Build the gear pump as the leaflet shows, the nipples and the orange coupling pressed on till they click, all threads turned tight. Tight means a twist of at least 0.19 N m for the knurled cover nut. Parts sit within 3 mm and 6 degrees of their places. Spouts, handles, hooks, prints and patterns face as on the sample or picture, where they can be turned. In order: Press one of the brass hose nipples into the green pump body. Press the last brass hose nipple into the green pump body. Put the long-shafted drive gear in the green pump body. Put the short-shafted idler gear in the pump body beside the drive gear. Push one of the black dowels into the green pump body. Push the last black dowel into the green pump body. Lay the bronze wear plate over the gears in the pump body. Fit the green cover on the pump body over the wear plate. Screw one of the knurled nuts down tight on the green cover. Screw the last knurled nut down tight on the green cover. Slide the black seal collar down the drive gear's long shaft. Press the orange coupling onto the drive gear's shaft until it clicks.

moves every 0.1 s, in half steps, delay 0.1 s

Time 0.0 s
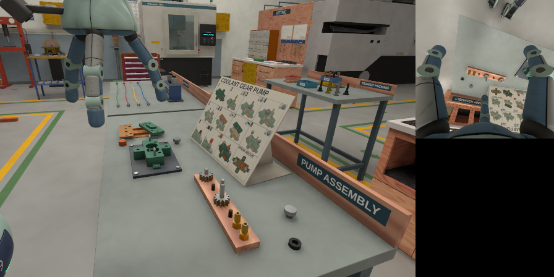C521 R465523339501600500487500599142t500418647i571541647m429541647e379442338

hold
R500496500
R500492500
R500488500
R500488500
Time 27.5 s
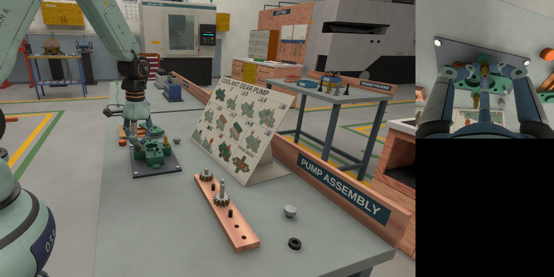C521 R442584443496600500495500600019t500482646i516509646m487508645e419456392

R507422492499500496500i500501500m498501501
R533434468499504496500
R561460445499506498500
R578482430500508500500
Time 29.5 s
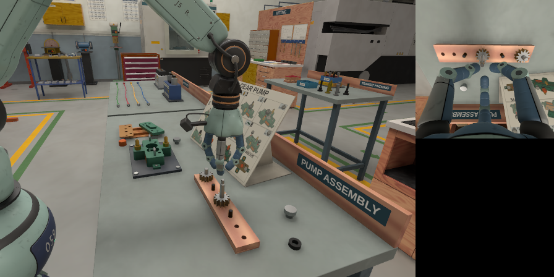C521 R512574379500600500517500598021t500481646i516509646m484509646e443460366

R500506500
hold
hold
hold
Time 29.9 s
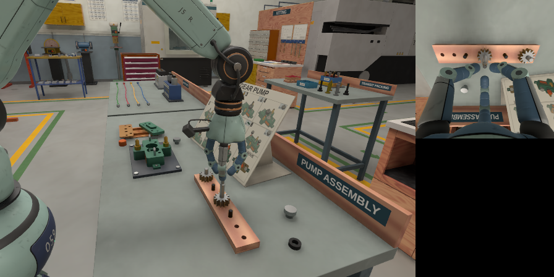C521 R512575378500600501518499598021t500481646i516509646m484509646e443461366

R500510500
R500522500
R502540501
R502552501
R500546500
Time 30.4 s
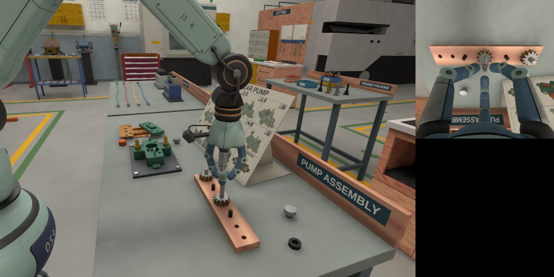C521 R512581378500600501518500598021t500481646i516509646m484509646e447464367

R498530499
R500514500
hold
hold
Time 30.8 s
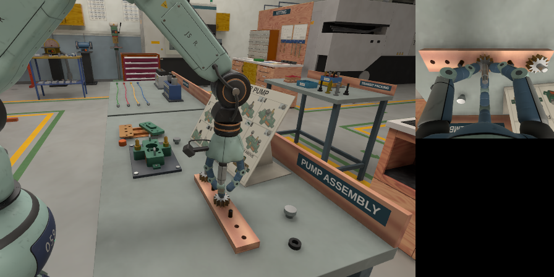C521 R512587378500600501518500598021t500481646i516509646m484509646e449466367

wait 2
Rt500504500i496498500m503498500
hold
Ri496498500m504498500
Rt500504500i496497500m504498500
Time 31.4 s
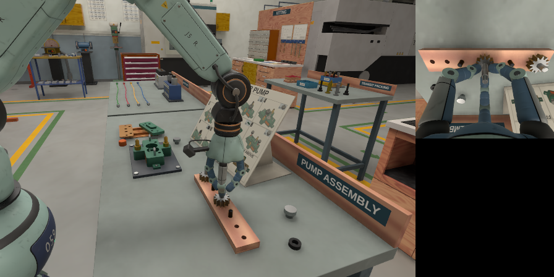C521 R512587378500600501518500598014t500485646i513508646m487507646e449466367

Rt500504500i496497500m504498500
Ri498499500m504498500
Rt500499500i500500499m504498500
Rt500501500i498499499m501500500
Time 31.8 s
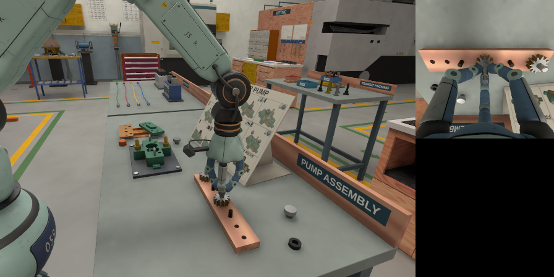C521 R512587378500600501518499598010t500486647i512507647m490506647e449466367

Rt500505498i493495496m505497497
Rt500509496i488493494m508495494
Rm509495494
Rm508495495
hold
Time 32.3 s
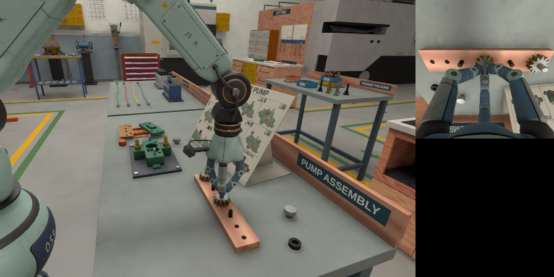C521 R512587378500600501518500598007t500488646i511507646m491505646e449466367

Ri490493495
hold
R500492500
R500480500
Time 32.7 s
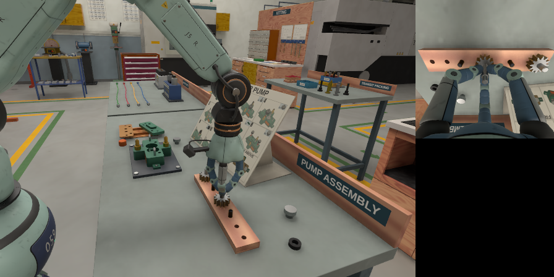C521 R512587378500600501518500598007t500488646i511506647m491505646e449466367

R497458503
R489434509
R475422526
R459428546t500509496i489492493m511495494
